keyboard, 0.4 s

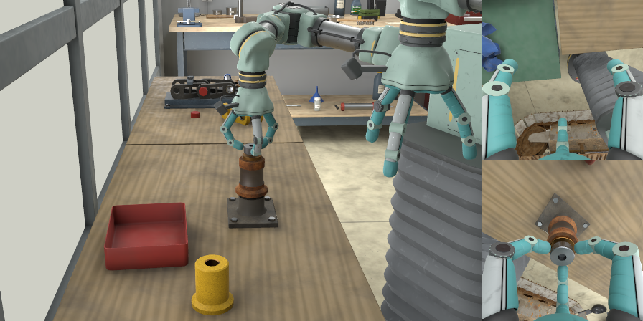R 26 441 1263, 0 100 0, -19 0 98, 40, tips 0 -28 132, 24 14 132, -24 14 132. L 239 275 796, 0 100 0, -46 0 89, 142, tips 0 82 147, 71 -41 147, -71 -41 147. Base. Camera 1448, 0 34 94, 100 0 0

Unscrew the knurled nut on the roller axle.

R> e51 index 1 0 1 middle 0 0 1
